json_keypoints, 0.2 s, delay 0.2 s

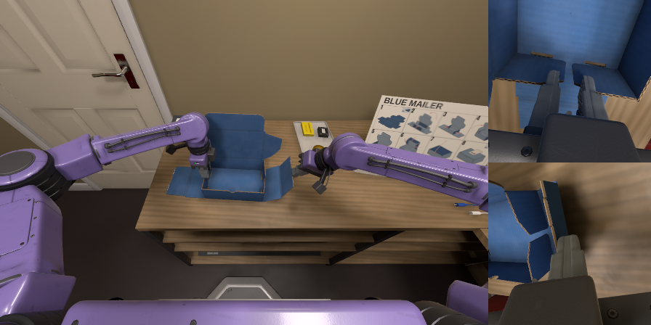R 487 -178 105, 30 41 -86, -8 -89 -45, 0. L 513 140 75, -1 0 -100, -100 7 1, 23. Base. Head 0 52. Camera 123 -1 625, 62 0 -79, 0 -100 0
{"right": {"points": [450.9, -226.3, 208.2, 487.6, -168.8, 109.1, 486.1, -186.6, 100.1]}, "left": {"points": [514.9, 139.7, 195.1, 492.1, 141.3, 75.4, 534.6, 138.3, 74.8]}, "base": [0.0, 0.0, 0.000], "head": [-0.001, 0.907]}

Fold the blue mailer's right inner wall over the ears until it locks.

{"right": {"points": [461.7, -171.6, 233.2, 494.1, -105.2, 136.5, 491.5, -141.6, 119.1]}, "left": {"points": [515.9, 140.3, 186.3, 491.6, 142.0, 66.7, 535.2, 138.9, 65.8]}}
